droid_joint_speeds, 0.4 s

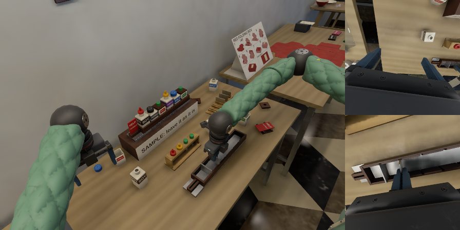R joints 92 24 -97 118 -96 83 -95, 609 76 68, 7 2 -100, 17 -99 0, 3. L joints 112 71 -101 104 99 -98 33, 711 511 266, 0 0 -100, 0 -100 0, 110. Torso joints 534. Camera 216 522 807, 64 -42 -64, -60 -79 -9

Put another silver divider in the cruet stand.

[-0.04, -0.02, 0.00, -0.08, 0.11, 0.01, -0.07, 1.00, 0.00, 0.00, 0.00, 0.00, 0.00, 0.00, 0.00, 0.00, 0.000]
